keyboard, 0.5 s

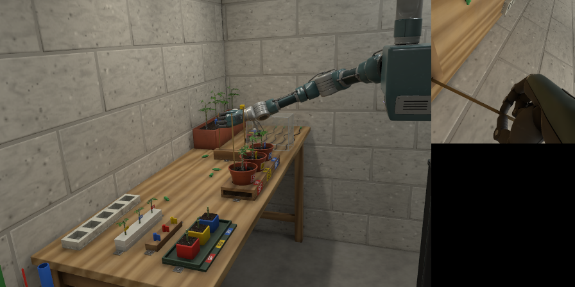R -19 380 1665, -83 21 52, -53 -1 -85, 0, tips 18 37 106, 19 52 108, 7 44 69, -9 40 61, -21 39 55. Base. Camera 549, -2 27 96, 100 6 0

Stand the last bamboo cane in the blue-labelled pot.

> a4 r22 w1 middle 0 0 -5 ring -1 0 -4 little -1 1 -3
